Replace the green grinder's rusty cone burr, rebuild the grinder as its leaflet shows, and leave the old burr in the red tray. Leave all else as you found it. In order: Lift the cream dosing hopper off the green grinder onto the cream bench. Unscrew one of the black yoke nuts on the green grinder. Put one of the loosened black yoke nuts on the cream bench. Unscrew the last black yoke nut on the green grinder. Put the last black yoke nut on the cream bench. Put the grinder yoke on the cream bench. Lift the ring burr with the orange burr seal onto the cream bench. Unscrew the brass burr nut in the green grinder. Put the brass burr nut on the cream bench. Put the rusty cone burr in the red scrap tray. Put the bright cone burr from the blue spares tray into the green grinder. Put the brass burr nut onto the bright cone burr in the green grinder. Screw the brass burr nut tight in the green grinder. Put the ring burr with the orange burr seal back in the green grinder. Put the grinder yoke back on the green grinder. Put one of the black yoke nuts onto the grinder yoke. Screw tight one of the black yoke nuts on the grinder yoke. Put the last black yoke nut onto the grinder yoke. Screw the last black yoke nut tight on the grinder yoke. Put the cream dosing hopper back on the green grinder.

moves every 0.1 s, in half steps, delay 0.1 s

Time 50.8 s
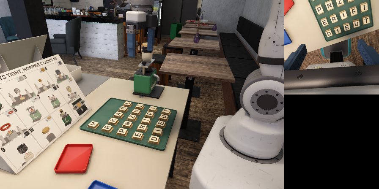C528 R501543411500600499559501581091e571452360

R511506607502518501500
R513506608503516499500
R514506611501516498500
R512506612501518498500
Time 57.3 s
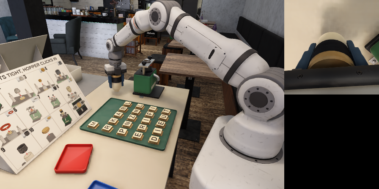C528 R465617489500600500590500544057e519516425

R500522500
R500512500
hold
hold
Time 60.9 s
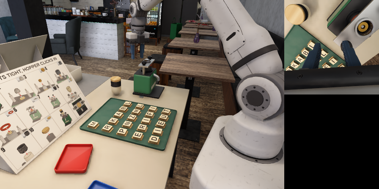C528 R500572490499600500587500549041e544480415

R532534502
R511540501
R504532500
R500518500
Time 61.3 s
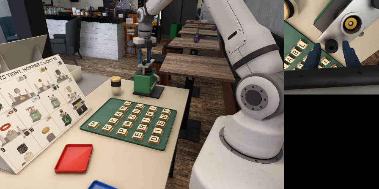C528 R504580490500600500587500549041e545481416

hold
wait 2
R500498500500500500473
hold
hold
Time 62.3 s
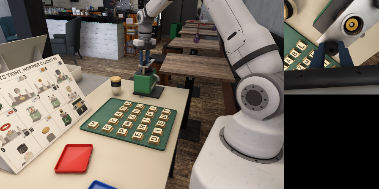C528 R504580490500600500587500549024e545481416

R500500500500448500500
R501500498500408500500
R500500500500392500500
R503500499500390500500
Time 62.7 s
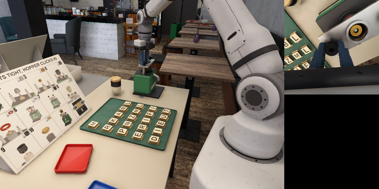C528 R504580490500600500555500583024e545481416

R503500499500390500500
R503500499501390498500
R502500501501390498500
R502500501501390498500
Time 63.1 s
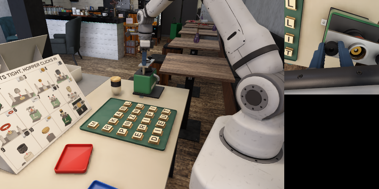C528 R504580490500600500476500597024e545482417

R502500501501390498500
R502500501501390498500
R502500501501388498500
R502500501503388499500
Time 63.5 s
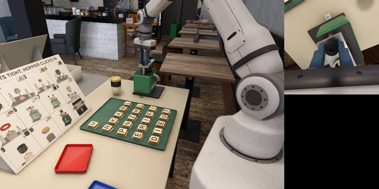C528 R504580490500600499412500547024e545482417

R502500501503390499500
R502500501501400498514
R502500501500440500508
hold
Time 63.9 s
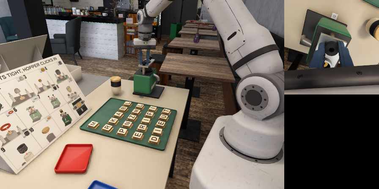C528 R504580490500600500404500473024e545482417

hold
R501500498500512500500
R499498497500554500500
R500498500500594500500
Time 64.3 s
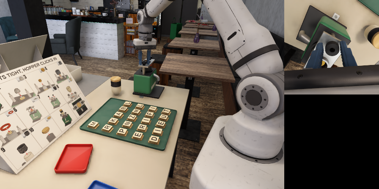C528 R504580490500600500402500479032e545481416

R500500500500612500500
R500500500500616500500
R500500500500616500500
R500498500500614500500
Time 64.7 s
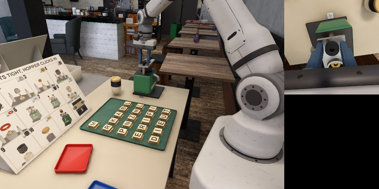C528 R504580490500600500419500559032e545481416

R500500500500614500500
R500500500499616502500
R500500500499616502500
R500498500500616500500
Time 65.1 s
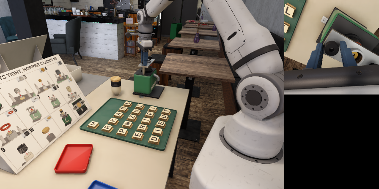C528 R504580490500600500493500600032e545481416

R500498500500614500500
R500500500500614500500
R501500498499616502500
R500500500499616502500
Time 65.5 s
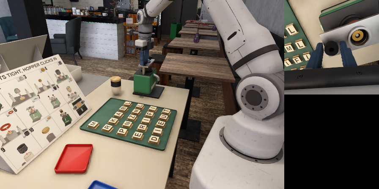C528 R504580490500600500572500570032e545481416

R500500500500616500500
R500500500500616500500
R500500500499614502500
R500498500499614502500
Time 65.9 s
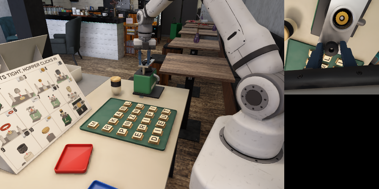C528 R504580490500600500599500489032e545481416

R500500500500616500500
R501500498500616500500
R501500498500616500500
R502498501500616500500
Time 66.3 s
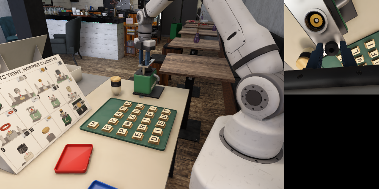C528 R504580490500600500556500417032e545481416

R500500500499614502500
R500500500501614503500
R500498500500616500500
R500498500500604500482
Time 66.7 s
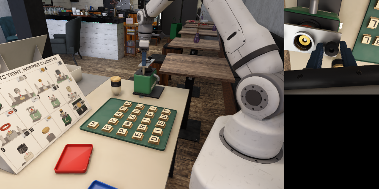C528 R504580490500600500472500404032e545481416

R500500500500562500500
hold
hold
R500500500500488500500
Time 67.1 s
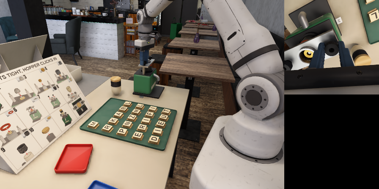C528 R504580490500600500438500422025e545481416

R500500500500446500500
R500500500500406500500
R500500500500388500500
R500500500501386498500
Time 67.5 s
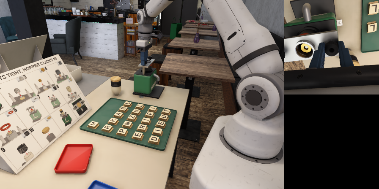C528 R504580490500600500482500402024e545482416

R500500500501384498500
R500500500500384500500
R500500500500384500500
R500500500500384500500
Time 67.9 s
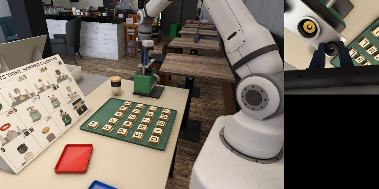C528 R504580490500600500564500423024e545482416

R501500498500386500500
R501500498500386500500
R501500498501384498500
R501498498503384499500
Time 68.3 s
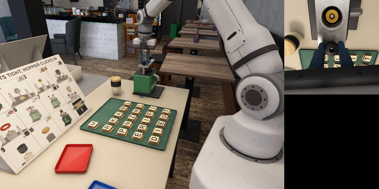C528 R504580490500600500600500500024e545481416

R501498498500384500500
R503498499501384498500
R503498499501384498500
R503498499501386498500
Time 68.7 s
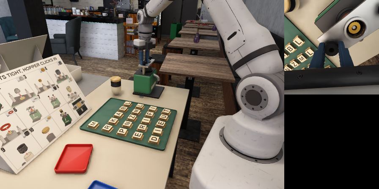C528 R504580490499600500564500577024e545481416

R503498499501386498500
R503498499501384498500
R503498499503384499500
R503498499503384499500
